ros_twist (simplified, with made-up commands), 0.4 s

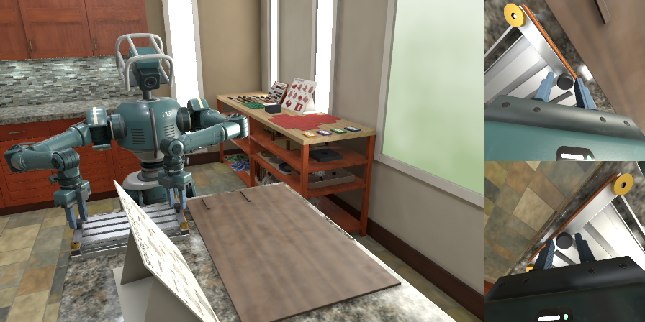R 479 -298 980, 0 0 -100, -82 57 0, 40. L 486 21 980, 0 0 -100, 77 64 0, 40. Base. Camera 1627 -129 1524, -89 31 -33, 33 94 -3

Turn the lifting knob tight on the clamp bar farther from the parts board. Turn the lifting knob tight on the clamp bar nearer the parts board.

right_twist: {linear: {x: -0.054, y: 0.003, z: 0.120}, angular: {x: 0.00, y: 0.00, z: 0.61}}
right_gripper: {position: 0.040}
left_twist: {linear: {x: -0.033, y: 0.058, z: 0.114}, angular: {x: 0.00, y: 0.00, z: 0.57}}
left_gripper: {position: 0.040}
cmd_vel: {linear: {x: 0.000, y: 0.000}, angular: {z: 0.000}}
